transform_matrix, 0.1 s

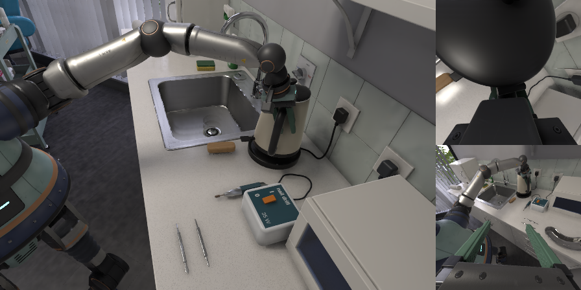R 345 -75 1315, 2 85 -52, 95 -18 -26, 80. L 593 538 1073, 31 24 -92, 94 8 34, 24. Camera 667 -89 1516, -31 69 -66, 89 46 5
right matrix: 0.312 0.950 0.023 0.345 0.488 -0.181 0.854 -0.075 0.815 -0.256 -0.520 1.315; gripper: 0.080
left matrix: -0.159 0.937 0.311 0.593 0.967 0.085 0.239 0.538 0.197 0.339 -0.920 1.073; gripper: 0.024

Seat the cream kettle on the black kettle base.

right matrix: 0.311 0.950 0.024 0.344 0.487 -0.181 0.855 -0.076 0.816 -0.255 -0.518 1.316
left matrix: -0.157 0.940 0.304 0.592 0.962 0.075 0.264 0.537 0.225 0.334 -0.915 1.078; gripper: 0.000
